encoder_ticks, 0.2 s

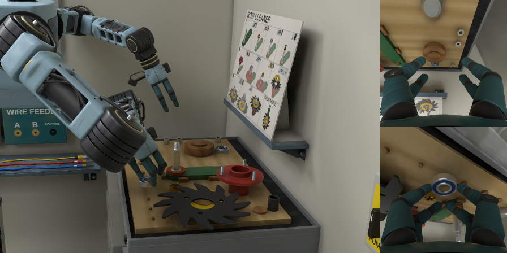R joints 50 41 -88 129 31 -78 -29, 358 -48 63, 35 19 -92, -48 88 0, 41, tips 18 -28 130, 19 30 131, -19 11 127, -19 -11 127. L joints 79 79 -89 132 60 -69 -31, 450 272 178, 43 0 -90, 0 100 0, 62, tips 18 39 131, 19 -39 131, -19 -38 131, -19 39 131. Torso joints 900. Base. Camera 217 -1198 563, 19 93 -30, 98 -19 4
2620,2514,1045,3515,2403,1164,1719,41,18,-28,130,19,30,131,-19,11,127,-19,-11,127,2950,2941,1031,3548,2730,1258,1692,62,18,39,131,19,-39,131,-19,-38,131,-19,39,131,900,0,0,2048

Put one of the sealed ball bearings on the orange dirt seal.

2666,2460,1094,3501,2473,1100,1722,27,18,-16,128,19,11,127,-19,11,126,-19,-11,127,2949,2941,1030,3547,2731,1259,1692,62,18,39,131,19,-39,131,-19,-39,131,-19,39,131,900,0,0,2048
